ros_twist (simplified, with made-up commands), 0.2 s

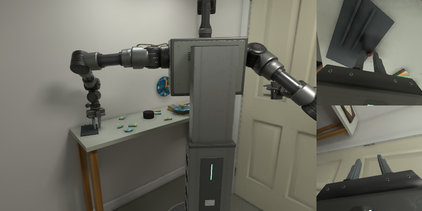R 311 -479 234, 97 16 -17, 17 3 99, 48. L 276 648 21, 0 0 -100, 61 -79 -1, 25. Base. Camera -994 248 504, 96 -1 -26, -1 -100 -2

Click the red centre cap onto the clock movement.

right_twist: {linear: {x: 0.000, y: 0.000, z: 0.000}, angular: {x: 0.00, y: 0.00, z: 0.00}}
right_gripper: {position: 0.048}
left_twist: {linear: {x: 0.000, y: 0.000, z: 0.000}, angular: {x: 0.00, y: 0.00, z: 0.00}}
left_gripper: {position: 0.000}
cmd_vel: {linear: {x: 0.000, y: 0.000}, angular: {z: 0.00}}
